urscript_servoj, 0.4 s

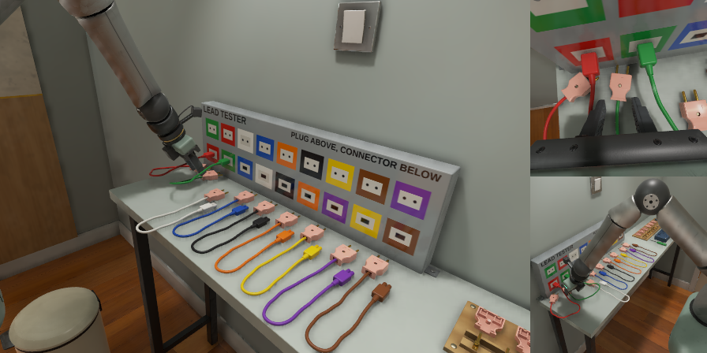R joints -19 42 3 105 -71 15 93, 626 179 41, 50 -4 -87, -8 -100 0, 38. Torso joints 531. Camera 155 -543 403, 66 63 -41, 70 -71 4
servoj([-0.3340, 0.7417, 0.0549, 1.8296, -1.2437, 0.2675, 1.6195])
rq_move(168)
set_torso([0.531])

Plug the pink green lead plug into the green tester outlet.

servoj([-0.3451, 0.8095, 0.0254, 1.7748, -1.2638, 0.2429, 1.6405])
rq_move(156)
